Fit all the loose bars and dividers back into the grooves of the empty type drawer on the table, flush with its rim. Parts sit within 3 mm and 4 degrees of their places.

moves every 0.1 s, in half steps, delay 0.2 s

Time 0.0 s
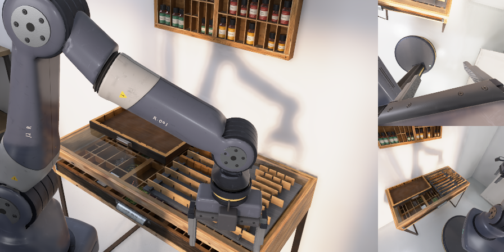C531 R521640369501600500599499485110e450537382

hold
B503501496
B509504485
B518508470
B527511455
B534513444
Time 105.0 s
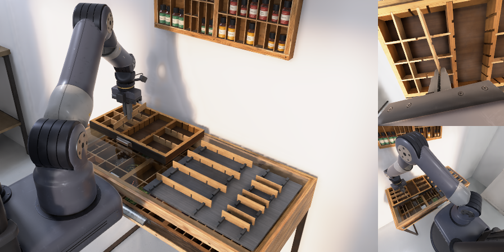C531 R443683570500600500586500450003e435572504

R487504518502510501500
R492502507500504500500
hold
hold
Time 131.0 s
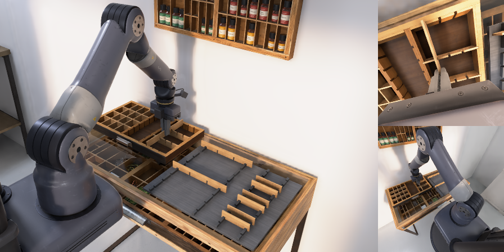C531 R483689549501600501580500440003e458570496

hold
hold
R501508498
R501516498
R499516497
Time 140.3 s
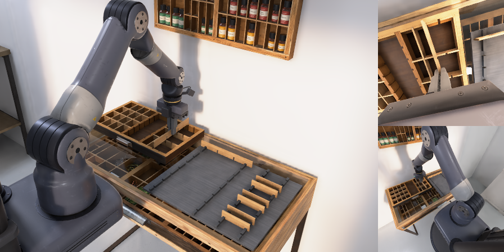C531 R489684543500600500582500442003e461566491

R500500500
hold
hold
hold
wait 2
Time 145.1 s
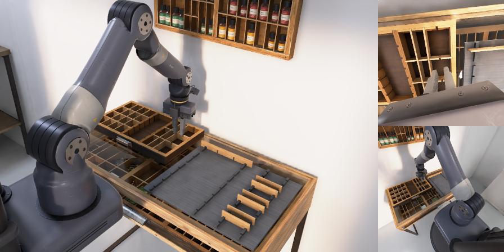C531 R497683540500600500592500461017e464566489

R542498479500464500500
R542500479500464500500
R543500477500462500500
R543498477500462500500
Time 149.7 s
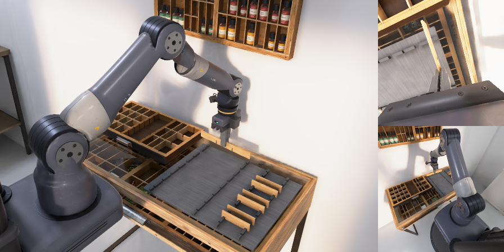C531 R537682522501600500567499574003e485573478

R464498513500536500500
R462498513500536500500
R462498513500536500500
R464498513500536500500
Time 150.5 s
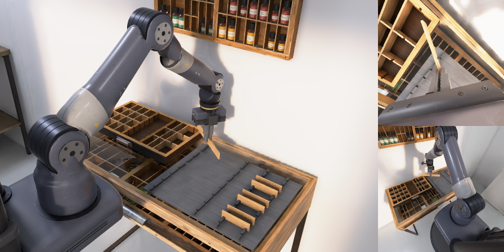C531 R521682528500600500596499529003e477569482

R464498513500536500500
R464498513500536500500
R462500513500536500500
R464498513502536501500
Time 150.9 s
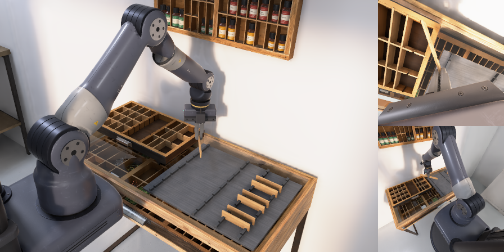C531 R513682532501600500600499501003e473567484

R464498513502536501500
R464498513500536500500
R464498513500536500500
R467500513500534500500
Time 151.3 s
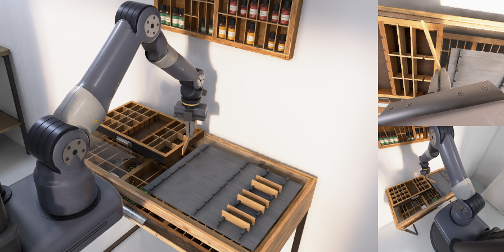C531 R505682535500600500596500473003e469566486

R470502510502530501500
R477506506502524501500
R479508505500518500500
R485508504500514500500
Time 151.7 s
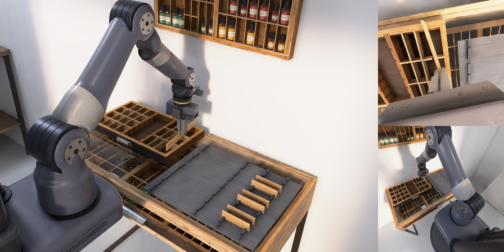C531 R498683538500600500586500449003e465565488

R492506503500508500500
R496504500500504500500
hold
hold
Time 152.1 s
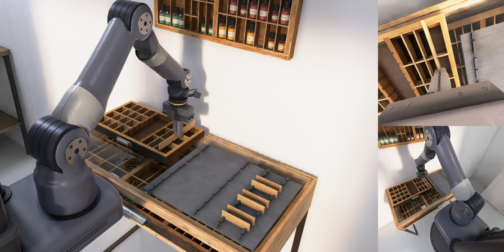C531 R495685540500600500580500440003e464566489

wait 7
R500500500
R500502500
R501508498
R501512498
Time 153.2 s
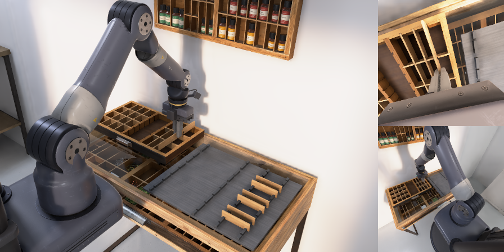C531 R495685540500600500580500440003e464566490

R499510497
hold
hold
hold
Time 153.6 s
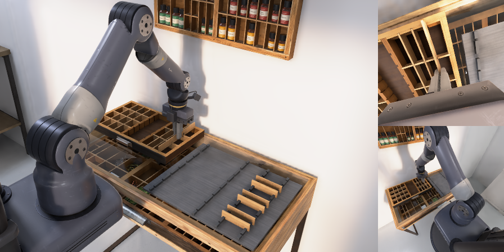C531 R495687540500600501580500440003e464567490

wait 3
R499508497499500502500
R499516497
R501518498
R501514498
R501508498499500502500
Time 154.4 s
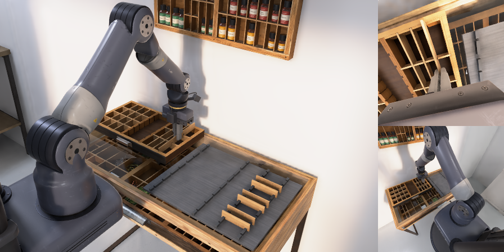C531 R495689540500600501580500440003e465568491

hold
hold
R499510497496500503500
R499516497494500504500
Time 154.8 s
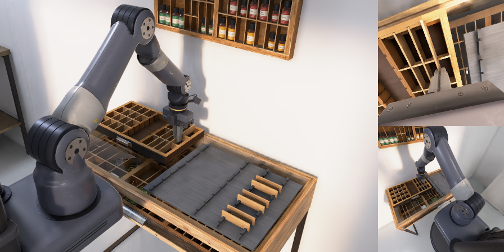C531 R495690540499600500580501440003e465569491

R499516497
R501512498497500501500
R499510497
hold
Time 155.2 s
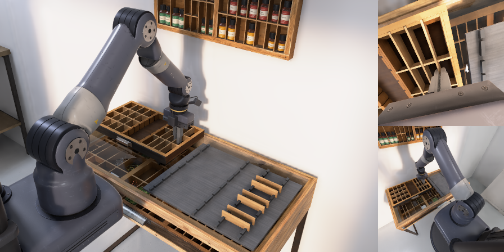C531 R495692540497600497580500440003e466572493

R499508497
hold
R499508497502500501514
hold
R501502498
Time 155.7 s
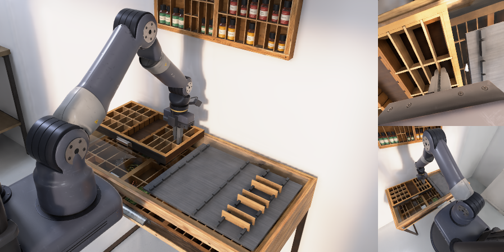C531 R495693540497600496580500440004e466572493

R501494498501500498500
hold
R498496499
R498492499
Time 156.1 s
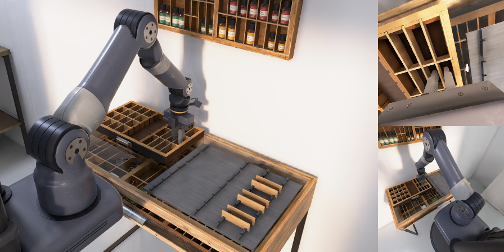C531 R495693540497600497580500440017e467573493

R501472498
R502454496
R504454488500496500500
R508468479500492500500
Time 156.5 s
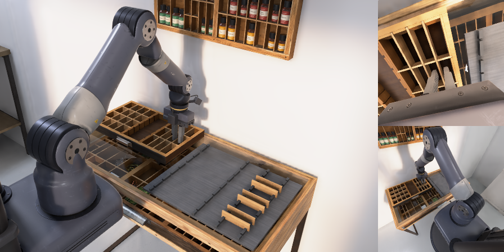C531 R495689540497600497580500440017e466571492

R516482463500484500500
R521494448500478500500
R527496433500472500500
R532498422500466500500
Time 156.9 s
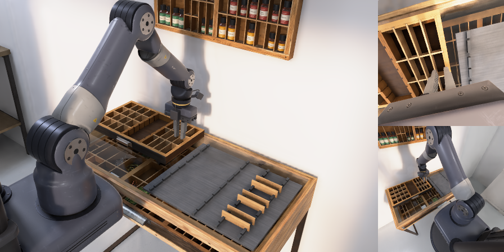C531 R497684534498600497585500447017e465565488

R536498415503464499500
R536498415503464499500
R536498415500462500500
R535500417500464500500
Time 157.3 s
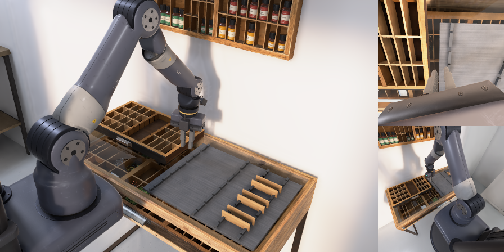C531 R505684517499600498596500470017e469561479

R533500416500464500500
R535498417501464498500
R535498417501464498500
R533498416500464500500
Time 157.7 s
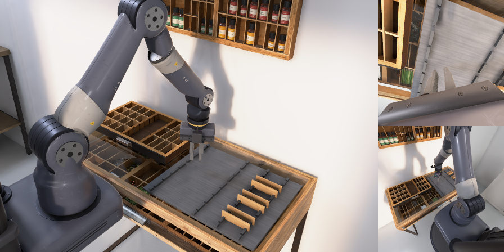C531 R513684498500600498600500498017e474557470

R534498419500464500500
R534498419500464500500
R535500417500462500500
R536500415500462500500
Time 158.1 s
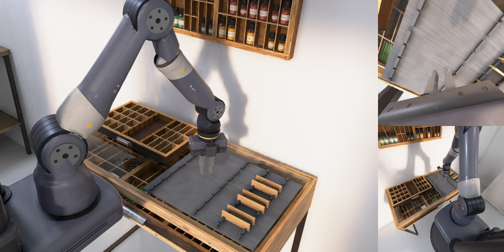C531 R520683480500600499597500525017e479555459

R535500417500464500500
R535498417501464498500
R535498417501462498500
R533500420500464500500
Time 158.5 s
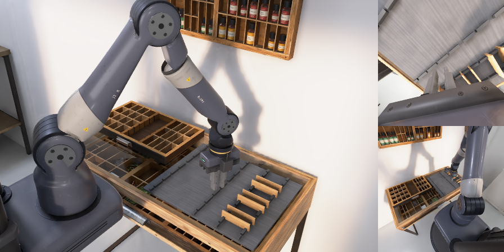C531 R528683462501600499586500551017e483555449

R530502428500468500500
R527502437500472500500
R520504452500478500500
R514504462500482500500
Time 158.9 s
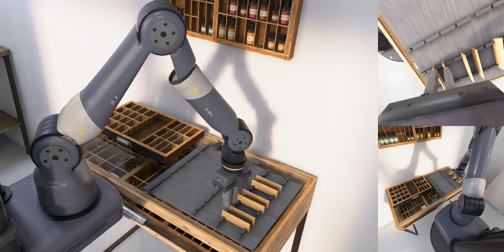C531 R536684445501600500570499571017e487556439

R508504475500488500500
R505502485500494500500
R504500493
R501500498
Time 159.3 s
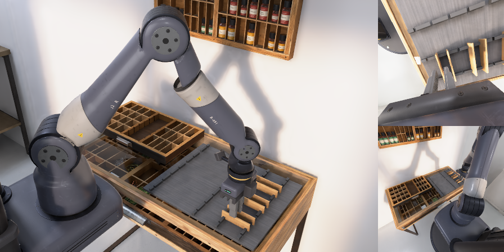C531 R539685438500600501561499579017e489557434

R500500500498500499500
hold
hold
hold
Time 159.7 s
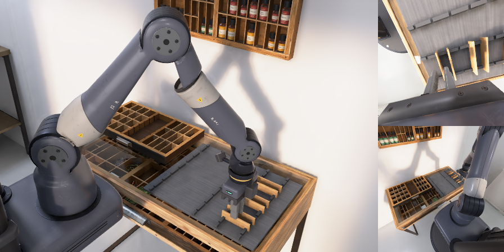C531 R539685437501600500561499580017e490558433

R497510501
R499528502
R499536502
R499528502
R497518501500500500483
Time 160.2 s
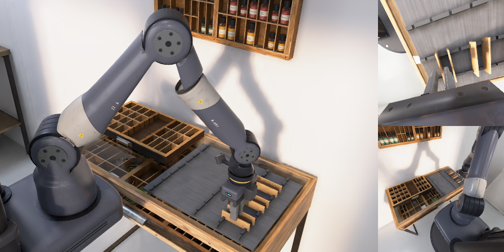C531 R539688437501600500561500579017e492560434

hold
R498502499
hold
hold
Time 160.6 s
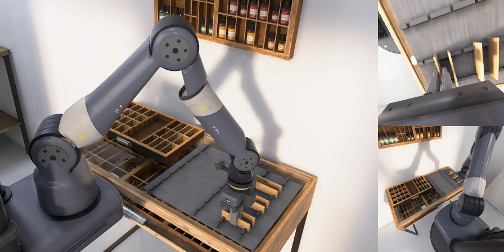C531 R539692438501600500561500580004e494562434

hold
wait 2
R500490500
R500472500
R496458504
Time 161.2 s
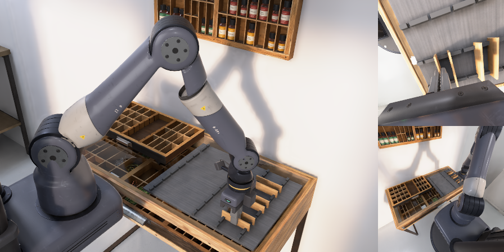C531 R539692437501600500561500579003e494562434

R487454513
R477464529
R464484545
R453496562
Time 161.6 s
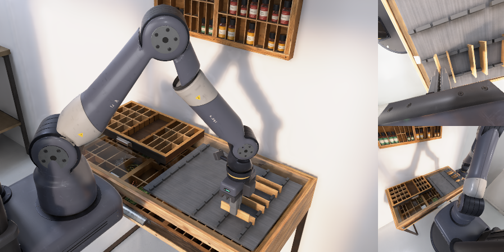C531 R537684440501600500561499580003e489557435

R442500576
R433500585
R429498588
R430500586
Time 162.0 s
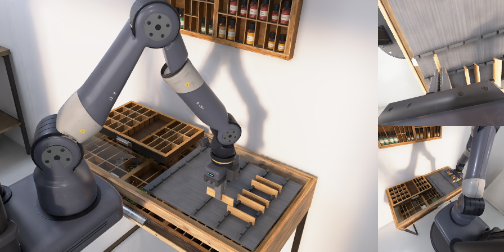C531 R526683454501600500561500579003e483553442

R432500587
R433500585
R432498587
R432498587
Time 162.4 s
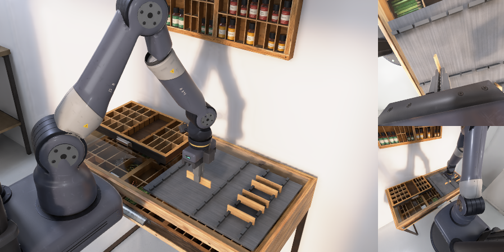C531 R511683474501600500561500579003e476551453

R432500587
R432500587
R435500586
R435498586
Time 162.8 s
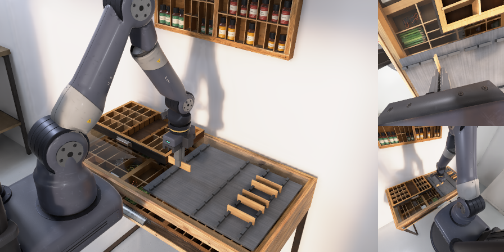C531 R496683493501600500561500579003e467550465

R432500587
R434500588
R433500589
R433498585
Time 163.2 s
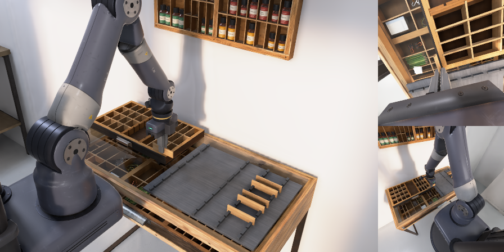C531 R481683513501600500561500579003e458551475

R432500587
R437500580
R445502569
R455504558
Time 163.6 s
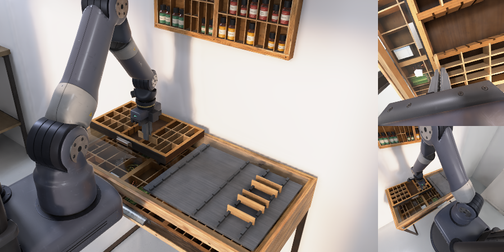C531 R466683532501600500561500579003e449555485

R467506544
R476506530502500501500
R484506519
R491504509
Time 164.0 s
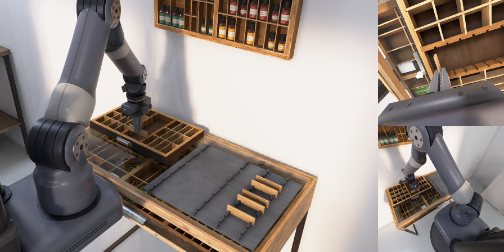C531 R456684544500600500561500580003e443560492

hold
hold
hold
hold
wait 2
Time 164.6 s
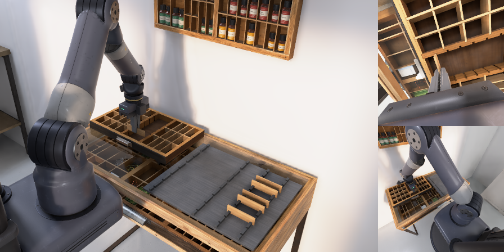C531 R455685546500600501561500580003e442561494

R501498498
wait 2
R501500498
R502504496502498501500
R502510496
R501512498500500500500
R499508497
hold
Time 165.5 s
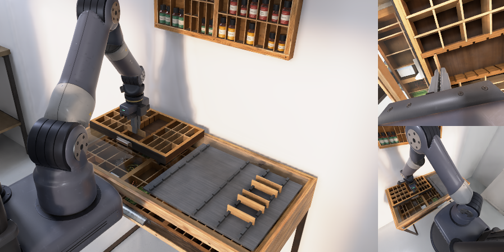C531 R455686546500600501560499580003e443562494

hold
R501500498
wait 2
R501508498
R501516498
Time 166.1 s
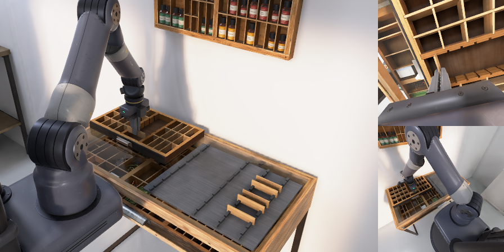C531 R455687546500600501560499580003e442563495

R501520498
R501522498
R501520498
R501518498
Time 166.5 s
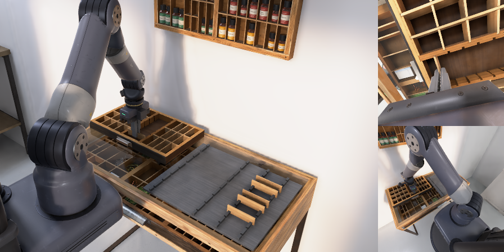C531 R455691546500600501560499580003e443564497

hold
hold
R501506498500500500514
hold
